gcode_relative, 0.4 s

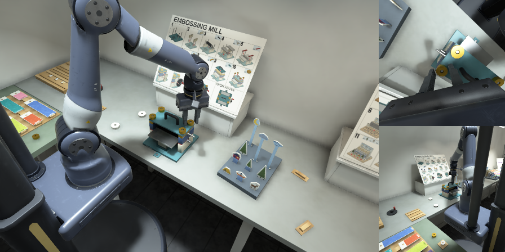R 395 -193 116, -2 0 -100, -80 60 2, 35. Base. Camera -202 -535 702, 65 38 -66, 54 -84 5

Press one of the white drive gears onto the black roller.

G91 G1 X0.5 Y12.0 Z57.0 A-1.8 B1.1 C1.5 S35.1
